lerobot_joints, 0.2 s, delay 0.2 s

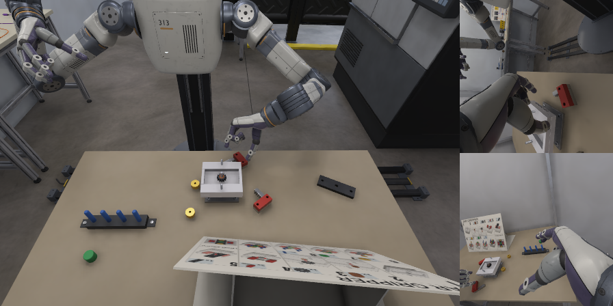R joints 28 55 20 139 -100 87 -101, 426 -239 318, 26 74 -62, 96 -27 8, 96, tips 15 -12 123, 24 105 124, 6 106 125, -10 40 67, -22 39 60. L joints 41 49 -30 103 103 -88 -101, 499 192 86, 41 -34 -85, 65 76 1, 45, tips 15 -6 124, 15 -88 125, 6 -44 74, -10 -40 66, -22 -39 59. Torso joints 626. Camera 980 152 607, -67 2 -74, 2 100 1
{"right_j1.pos": 28.1, "right_j2.pos": 55.0, "right_j3.pos": 19.6, "right_j4.pos": 138.6, "right_j5.pos": -100.1, "right_j6.pos": 87.4, "right_j7.pos": -101.4, "right_grip.pos": 100, "right_thumb_x.pos": 15.0, "right_thumb_y.pos": -12.3, "right_thumb_z.pos": 123.0, "right_index_x.pos": 23.7, "right_index_y.pos": 105.4, "right_index_z.pos": 124.3, "right_middle_x.pos": 6.1, "right_middle_y.pos": 106.3, "right_middle_z.pos": 125.3, "right_ring_x.pos": -10.2, "right_ring_y.pos": 40.4, "right_ring_z.pos": 66.6, "right_little_x.pos": -21.6, "right_little_y.pos": 39.1, "right_little_z.pos": 59.8, "left_j1.pos": 41.2, "left_j2.pos": 48.7, "left_j3.pos": -30.1, "left_j4.pos": 103.3, "left_j5.pos": 103.3, "left_j6.pos": -87.5, "left_j7.pos": -101.1, "left_grip.pos": 47, "left_thumb_x.pos": 15.0, "left_thumb_y.pos": -5.8, "left_thumb_z.pos": 124.4, "left_index_x.pos": 15.2, "left_index_y.pos": -88.0, "left_index_z.pos": 125.4, "left_middle_x.pos": 6.0, "left_middle_y.pos": -43.7, "left_middle_z.pos": 74.3, "left_ring_x.pos": -9.9, "left_ring_y.pos": -40.1, "left_ring_z.pos": 66.2, "left_little_x.pos": -21.6, "left_little_y.pos": -39.0, "left_little_z.pos": 59.4, "t1.pos": 626.2}

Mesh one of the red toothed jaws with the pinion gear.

{"right_j1.pos": 28.1, "right_j2.pos": 55.0, "right_j3.pos": 19.6, "right_j4.pos": 138.6, "right_j5.pos": -100.1, "right_j6.pos": 87.4, "right_j7.pos": -101.4, "right_grip.pos": 100, "right_thumb_x.pos": 14.9, "right_thumb_y.pos": -12.0, "right_thumb_z.pos": 123.1, "right_index_x.pos": 23.1, "right_index_y.pos": 105.6, "right_index_z.pos": 124.3, "right_middle_x.pos": 5.9, "right_middle_y.pos": 106.3, "right_middle_z.pos": 125.3, "right_ring_x.pos": -10.2, "right_ring_y.pos": 40.4, "right_ring_z.pos": 66.4, "right_little_x.pos": -20.8, "right_little_y.pos": 38.7, "right_little_z.pos": 59.4, "left_j1.pos": 41.9, "left_j2.pos": 46.4, "left_j3.pos": -33.5, "left_j4.pos": 96.2, "left_j5.pos": 106.5, "left_j6.pos": -98.7, "left_j7.pos": -117.9, "left_grip.pos": 47, "left_thumb_x.pos": 14.9, "left_thumb_y.pos": -5.9, "left_thumb_z.pos": 124.5, "left_index_x.pos": 15.2, "left_index_y.pos": -88.2, "left_index_z.pos": 125.4, "left_middle_x.pos": 5.9, "left_middle_y.pos": -44.0, "left_middle_z.pos": 73.9, "left_ring_x.pos": -10.0, "left_ring_y.pos": -40.3, "left_ring_z.pos": 66.3, "left_little_x.pos": -20.9, "left_little_y.pos": -39.2, "left_little_z.pos": 58.6, "t1.pos": 626.3}
